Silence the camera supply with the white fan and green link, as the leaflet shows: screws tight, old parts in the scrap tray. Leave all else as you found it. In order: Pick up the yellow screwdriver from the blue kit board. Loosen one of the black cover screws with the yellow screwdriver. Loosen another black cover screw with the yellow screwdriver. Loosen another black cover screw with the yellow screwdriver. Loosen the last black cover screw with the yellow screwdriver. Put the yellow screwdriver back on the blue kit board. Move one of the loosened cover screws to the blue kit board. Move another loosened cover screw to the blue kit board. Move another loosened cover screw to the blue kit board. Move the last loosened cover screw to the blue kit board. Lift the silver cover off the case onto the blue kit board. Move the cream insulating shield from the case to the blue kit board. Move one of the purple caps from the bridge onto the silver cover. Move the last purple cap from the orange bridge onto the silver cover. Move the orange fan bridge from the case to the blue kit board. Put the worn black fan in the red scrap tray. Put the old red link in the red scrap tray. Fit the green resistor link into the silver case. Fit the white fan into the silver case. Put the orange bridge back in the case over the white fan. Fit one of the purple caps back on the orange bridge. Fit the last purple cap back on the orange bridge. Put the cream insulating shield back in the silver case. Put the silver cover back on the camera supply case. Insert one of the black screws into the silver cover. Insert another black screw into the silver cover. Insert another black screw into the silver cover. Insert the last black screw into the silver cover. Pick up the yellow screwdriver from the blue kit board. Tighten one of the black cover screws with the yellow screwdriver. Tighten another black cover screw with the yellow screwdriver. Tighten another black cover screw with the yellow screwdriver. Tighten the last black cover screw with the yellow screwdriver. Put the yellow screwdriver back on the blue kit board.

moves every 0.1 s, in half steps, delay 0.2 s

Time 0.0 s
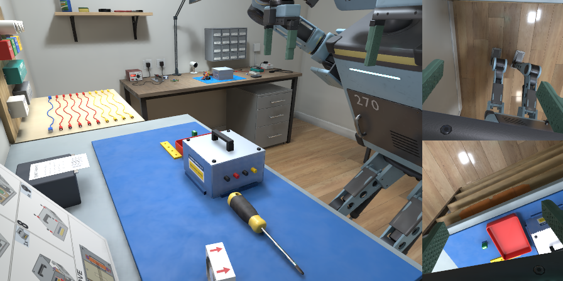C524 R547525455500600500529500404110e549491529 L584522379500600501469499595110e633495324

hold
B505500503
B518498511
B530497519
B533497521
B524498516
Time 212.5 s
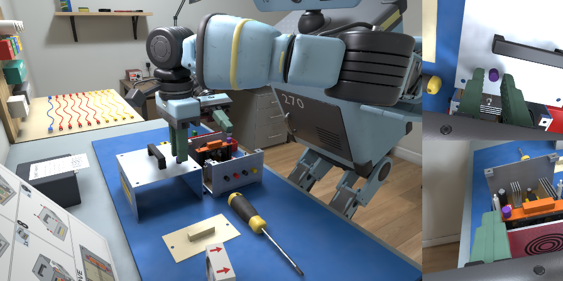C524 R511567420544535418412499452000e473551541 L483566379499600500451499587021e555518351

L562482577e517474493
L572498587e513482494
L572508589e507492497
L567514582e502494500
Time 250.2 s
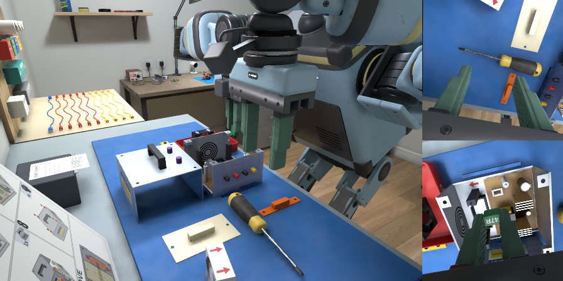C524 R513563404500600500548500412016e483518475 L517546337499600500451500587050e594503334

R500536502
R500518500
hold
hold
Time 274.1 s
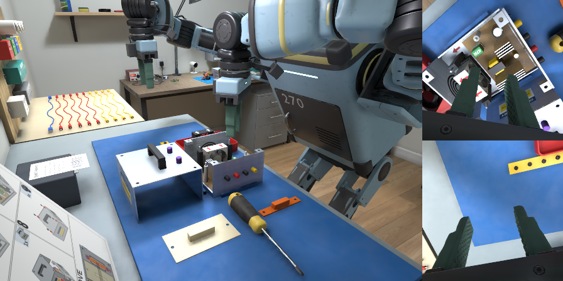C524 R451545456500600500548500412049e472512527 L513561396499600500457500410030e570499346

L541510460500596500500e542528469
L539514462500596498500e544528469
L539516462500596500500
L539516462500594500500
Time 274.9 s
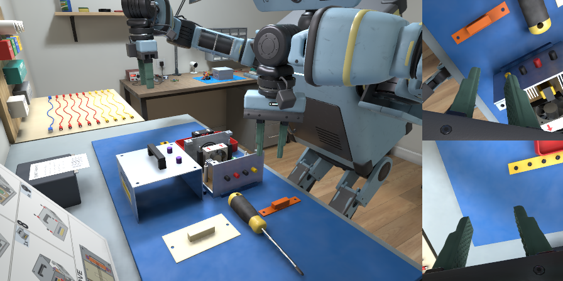C524 R451545456500600500548500412049e472512527 L531567379499600500405499532030e590513331

L527526474500562500500
L522526479500552500500
L517526485500542500500
L512528490500528500500
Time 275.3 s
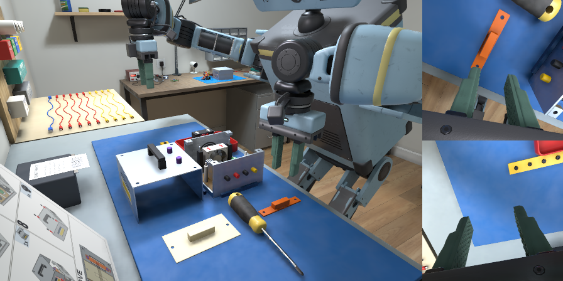C524 R451545456500600500548500412049e472511527 L537573372499600501434499575030e600519328

L507526493498516500500
L505518497500508500500
L500508500500504500500
hold
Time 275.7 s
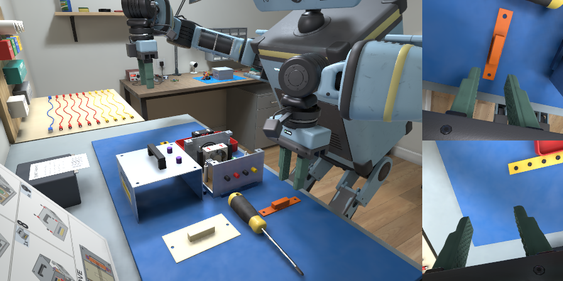C524 R451545456500600500548500412049e472512527 L539578370499600500450500587030e604523327

L500500500
hold
L496502497
L487510492
L480524488e490502500
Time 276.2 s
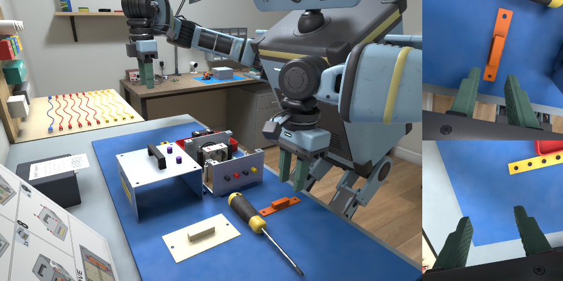C524 R451545456500600500548500412049e472511527 L539579370499600500451499587030e604523327

L478538488500498500500
L481540491
L490534496
L498522500
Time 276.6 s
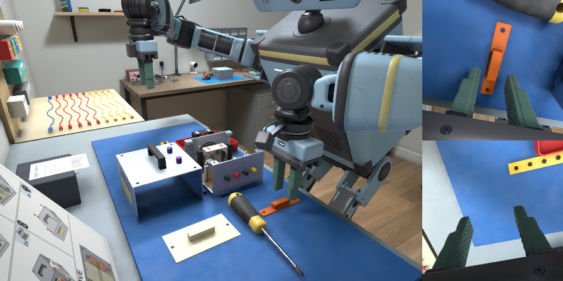C524 R451545456500600500548500412049e472512527 L536584368499600500451500587030e602524327

hold
hold
hold
L500500500500500500470
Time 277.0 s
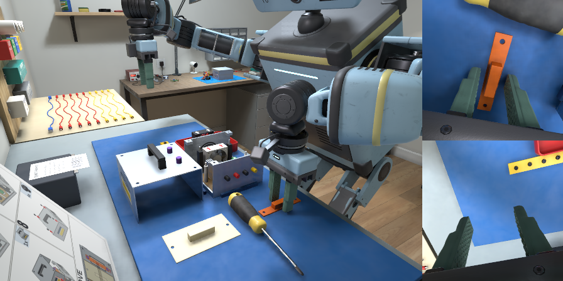C524 R451545456500600500548500412049e472512527 L535589367499600500450500587030e600527327

hold
hold
hold
hold
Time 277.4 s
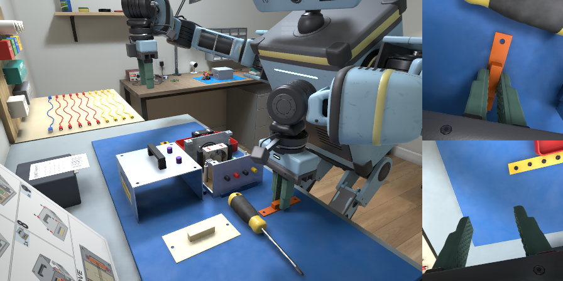C524 R451545456500600500548500412049e472512527 L535589367499600500450500587011e600527327

hold
L500488500
L498472500
L495452507
L489436518
L476428534e463458512
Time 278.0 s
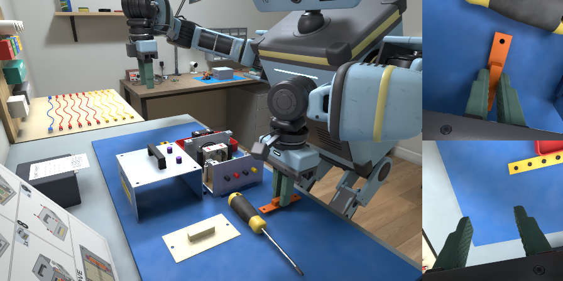C524 R451545456500600500548500412049e472512527 L534586367499600500450499587011e601525327

L463428551
L452434567
L446444578
L441454583500502500500e409462547
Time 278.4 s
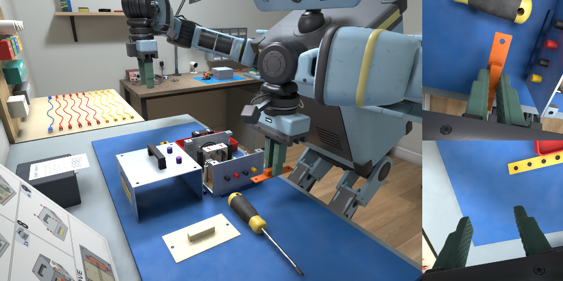C524 R452545456500600500548500412049e472511527 L529571375499600500450499587011e593517330

L439468587e410468554
L444494580e420482551
L455516563e436496544
L473526538
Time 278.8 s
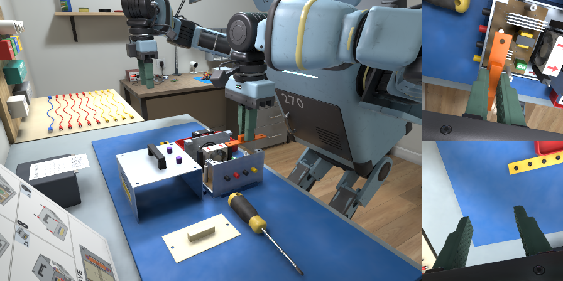C524 R451545456500600500548500412049e472512527 L517560393500600500451500587011e573510340

L489526514
L497516504
hold
hold
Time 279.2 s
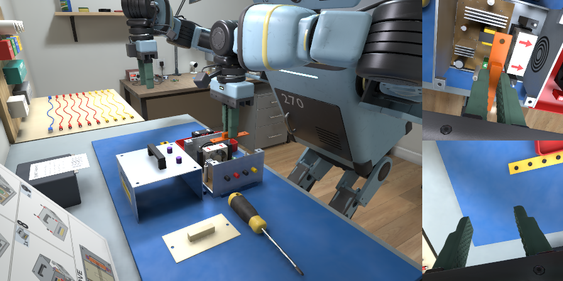C524 R451545456500600500548500412049e472512527 L510565403500600500451500587011e563510346

hold
L489500504
L474502512
L460506522
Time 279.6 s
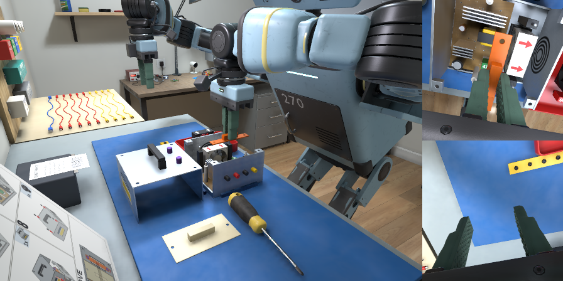C524 R451545456500600500548500412049e472512527 L510566403499600500451499587011e563510346

L455512525
L469520515
L489528504
L500528500
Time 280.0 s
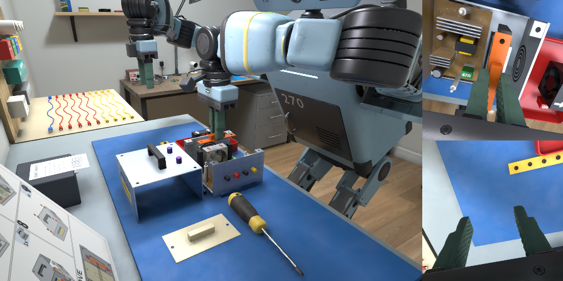C524 R451545456500600500548500412049e472512527 L502568407500600500451500587011e557512351

L502522500
L500512500
L500504500500502500500
L500500500
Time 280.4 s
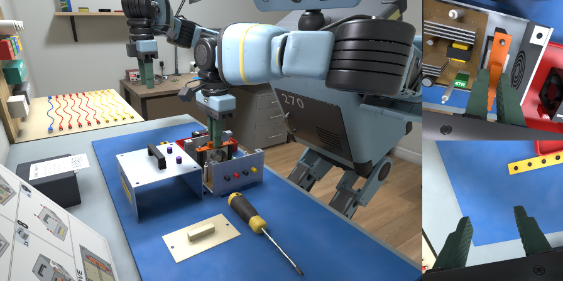C524 R451545456500600500548500412049e472512527 L501573408500600500451500587011e555515352

hold
L500500500500500500513
hold
hold
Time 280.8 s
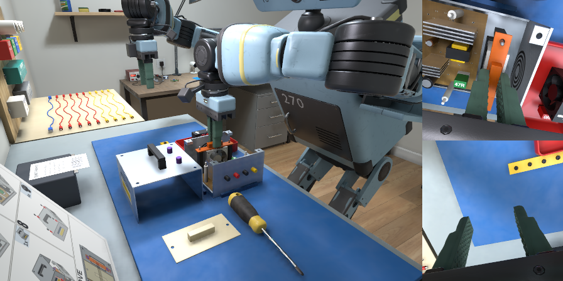C524 R451545456500600500548500412049e472512527 L501573408500600500452499588013e555515352

hold
L500498500
L500490500
L500478500500500500503
L496460497e506476503
